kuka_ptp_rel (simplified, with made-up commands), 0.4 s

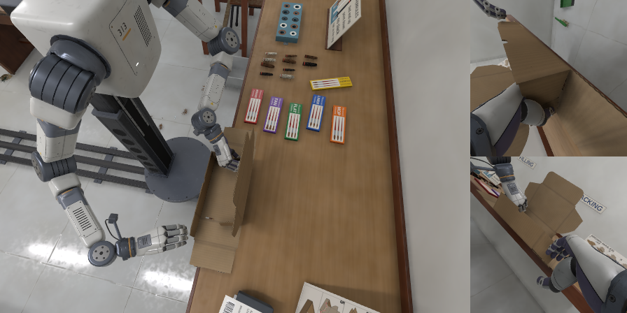R joints -36 15 45 95 110 -68 -95, 276 -440 832, 49 27 -83, 73 39 56, 51, tips 15 14 125, 21 80 125, 4 80 125, -12 81 122, -27 82 109. L joints 42 8 -97 95 -10 -60 0, 439 -134 826, 78 15 -61, -4 98 20, 0, tips 15 -44 122, 19 -57 125, 4 -56 124, -12 -52 121, -27 -53 109. Torso joints 783. Base. Camera 518 -500 1676, -11 41 -90, 98 20 -3

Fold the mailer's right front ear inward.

R: PTP_REL {A1 2.33, A2 2.99, A3 -5.69, A4 4.62, A5 -9.91, A6 8.50, A7 11.16}
R: GRIP(56.3)
R: SET_thumb({thumb_x 0.0, thumb_y -3.3, thumb_z 0.0})
R: SET_index({index_x 0.0, index_y 1.7, index_z 0.0})
R: SET_middle({middle_x 0.0, middle_y 3.2, middle_z 0.0})
R: SET_ring({ring_x 0.0, ring_y 1.8, ring_z 0.0})
R: SET_little({little_x 0.0, little_y 2.0, little_z 0.0})
